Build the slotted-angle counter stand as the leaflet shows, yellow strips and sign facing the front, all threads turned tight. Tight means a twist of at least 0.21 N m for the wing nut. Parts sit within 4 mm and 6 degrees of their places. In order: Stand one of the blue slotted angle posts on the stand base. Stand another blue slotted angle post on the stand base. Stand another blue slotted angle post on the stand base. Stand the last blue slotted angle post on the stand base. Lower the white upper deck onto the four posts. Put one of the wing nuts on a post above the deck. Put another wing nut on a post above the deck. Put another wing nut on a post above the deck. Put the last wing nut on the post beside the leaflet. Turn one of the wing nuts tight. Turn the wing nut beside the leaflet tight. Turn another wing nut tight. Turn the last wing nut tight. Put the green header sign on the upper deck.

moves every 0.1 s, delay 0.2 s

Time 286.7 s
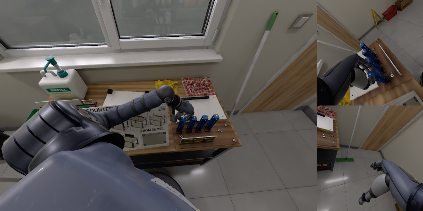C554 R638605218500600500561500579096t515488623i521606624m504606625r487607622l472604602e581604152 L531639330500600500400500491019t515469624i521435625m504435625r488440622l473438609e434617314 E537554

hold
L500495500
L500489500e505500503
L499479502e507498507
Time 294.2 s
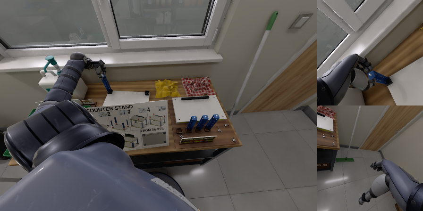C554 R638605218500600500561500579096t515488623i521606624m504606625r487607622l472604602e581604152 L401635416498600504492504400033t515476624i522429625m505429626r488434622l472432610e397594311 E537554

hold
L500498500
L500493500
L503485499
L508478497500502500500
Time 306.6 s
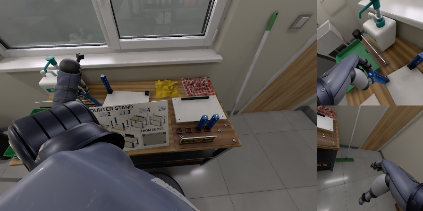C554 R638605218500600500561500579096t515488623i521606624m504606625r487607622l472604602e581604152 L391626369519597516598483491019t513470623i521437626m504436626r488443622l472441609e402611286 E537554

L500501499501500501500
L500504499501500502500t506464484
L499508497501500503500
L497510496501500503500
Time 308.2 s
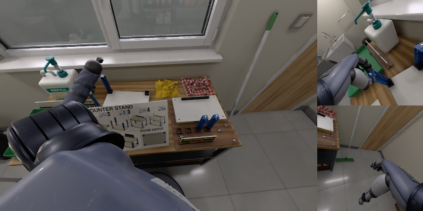C554 R638606218500600500561500579096t515488623i521606624m504606625r487607622l472604602e581604152 L397632373493600500599507491019t515470624i521436626m504436626r488443622l472441609e397602297 E537554

L501508500e499499499
L501507500501500499500e501503497
L501504501502500499500e501502497
L500502500e500501499
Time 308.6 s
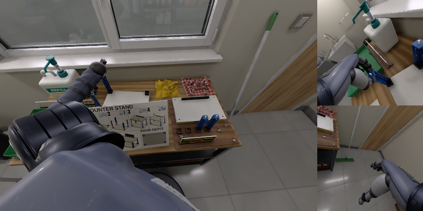C554 R638605218500600500561500579096t515488623i521606624m504606625r487607622l472604602e581604152 L397635374493600499599507491019t515470624i521436626m504436626r488443622l472441609e395599298 E537554

L500500500500500500500
hold
hold
Lt503481494i500513496m500508497
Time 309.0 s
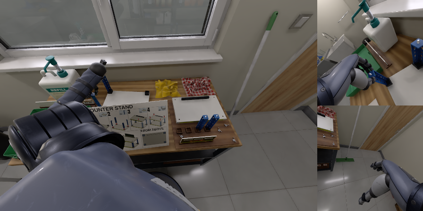C554 R638605218500600500561500579096t515488623i521606624m504606625r487607622l472604602e581604152 L397635374494600500599506491019t515470624i521436626m504436626r488443622l472441609e395600298 E537554

Lt500501500i500501500m500501500
Lt500501500i500498500m500499500r500498500l500498500
Lt500502500i499497500m500497500r500497500l500497500
Lt500502500i500496500m500496500r500495500l500495500
Lt500507500i500493499m500492499r500488500l500491500
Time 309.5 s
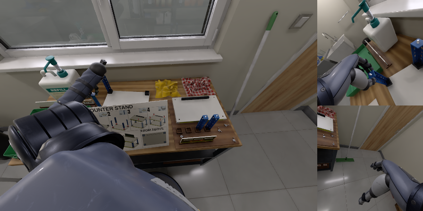C554 R638605218500600500561500579096t515488623i521606624m504606625r487607622l472604602e581604152 L397635374494600500599506491023t515473624i521435626m504435626r488442622l472440609e395600298 E537554

Lr500487500l500490500
Lm500496499l501490500
Li500499500
Lr500499500
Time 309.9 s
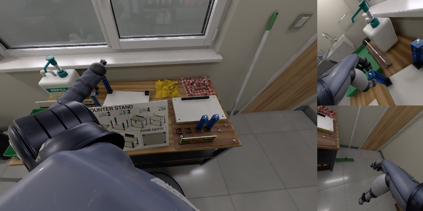C554 R638605218500600500561500579096t515488623i521606624m504606625r487607622l472604602e581604152 L397635374494600500599506491036t515478624i521428625m504427625r488429622l472430610e395600298 E537554

L500498500t500500501
L500493500
L502485502
L505478507500502500500e495487511
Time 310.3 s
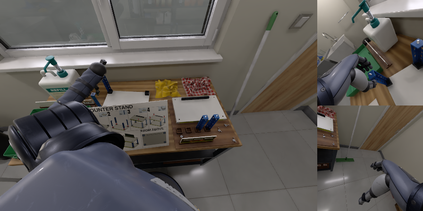C554 R638605218500600500561500579096t515488623i521606624m504606625r487607622l472604602e581604152 L397634374494600500599506491037t514479625i521428625m504427625r488427622l473426610e395599298 E537554

L512475516500505500500t501501500i500498500m500498500r500498500l500498500e492476520
L520475525500507499500e497474529
L527476534500509499500e505477535
L533479541500511499500e512479539
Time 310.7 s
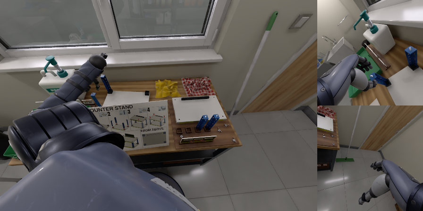C554 R638605218500600500561500579096t515488623i521606624m504606625r487607622l472604602e581604152 L401626379493600500599507486038t515480625i521427625m504426625r488426622l473425610e393594303 E537554

L538484538500513499500e516483536
L542487529500513499500
L548491516500513499500
L553494503501513499500
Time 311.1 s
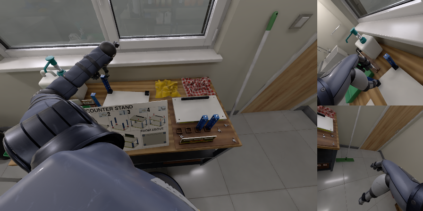C554 R638606218500600500561500579096t515488623i521606624m504606625r487607622l472604602e581604152 L418617395495600501595505468040t515480625i521426625m504425625r488425622l473424610e399585321 E537554

L558498493501513499500e514500514
L559500488500513499500e509487517
L559500486499513499500e510481520
L559500486499513498500e515482521
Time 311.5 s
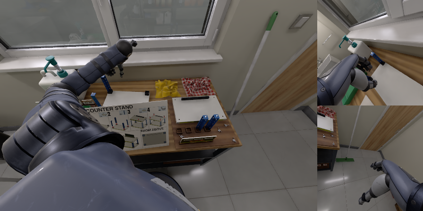C554 R638605218500600500561500579096t515488623i521606624m504606625r487607622l472604602e581604152 L442615394495600502587505451040t515480625i521426625m504425625r487425622l473424610e406583329 E537554

L560500486500513498500e520486521
L560500486500513498500e525487522
L560501484499513499500e529489522
L558501483499513499500e532492520
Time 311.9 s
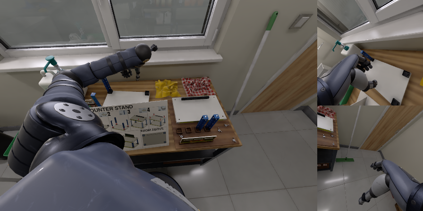C554 R638605218500600500561500579096t515488623i521606624m504606625r487607622l472604602e581604152 L464616388497600503577504437040t515480625i521426625m504425625r487425622l473424610e412578335 E537554

L557502480499513499500e533495517
L555504476499513499500e534496515
L553506472499513499500e535497513
L552507469500512499500e536499511
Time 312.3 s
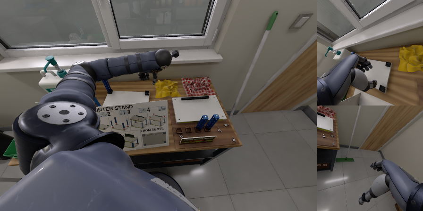C554 R638605218500600500561500579096t515488623i521606624m504606625r487607622l472604602e581604152 L492617379498600502562503422040t515480625i521426625m504425625r487425622l473424610e430574346 E537554

L551508468500512499500e540502508
L551508468499513499500e541502506
L551508467499513499500e544494506
L551508467499513499500e546482507
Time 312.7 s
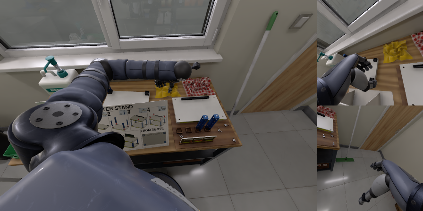C554 R638605218500600500561500579096t515488623i521606624m504606625r487607622l472604602e581604152 L511620367499600502549503413040t515480625i521426625m504425625r487425622l473424610e442574349 E537554

L550508467499513499500e550474505
L550508468499512500500e553473501
L550508468499512500500e551485495
L550507468499513499500e549497489
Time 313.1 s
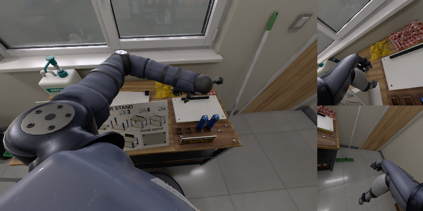C554 R638605218500600500561500579096t515488623i521606624m504606625r487607622l472604602e581604152 L533623352500600501531501405040t515480625i521426625m504425625r487425622l473424610e462568351 E537554

L547507469499512499500e542503487
L542506472500511499500
L533506478500509499500
L522504485499506499500
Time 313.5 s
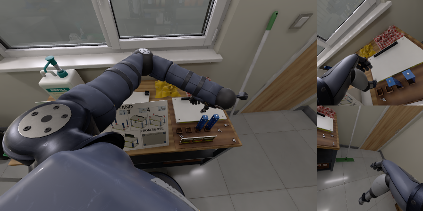C554 R638605218500600500561500579096t515488623i521606624m504606625r487607622l472604602e581604152 L554626339500600500514500401040t515480625i521426625m504425625r487425622l473424610e483565347 E537554

L512502493
L504500498500501500500
L500500500
hold
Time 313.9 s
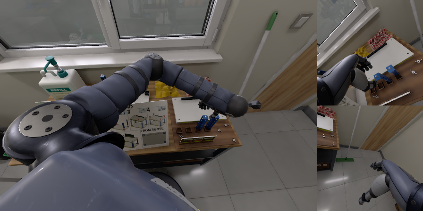C554 R638605218500600500561500579096t515488623i521606624m504606625r487607622l472604602e581604152 L563628333500600500506500400040t515480625i521426625m504425625r487425622l473424610e492567343 E537554

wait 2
L500503500
L500507500
L500513500
L500518500
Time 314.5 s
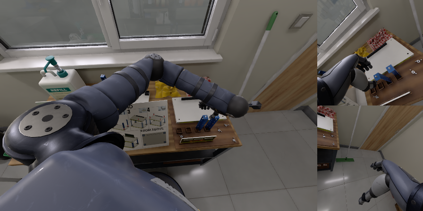C554 R638605218500600500561500579096t515488623i521606624m504606625r487607622l472604602e581604152 L563628333500600500506500400040t515480625i521426625m504425625r487425622l473424610e492567343 E537554

L500519499e500507498
L500517499e501505498
L500512500
L500507500
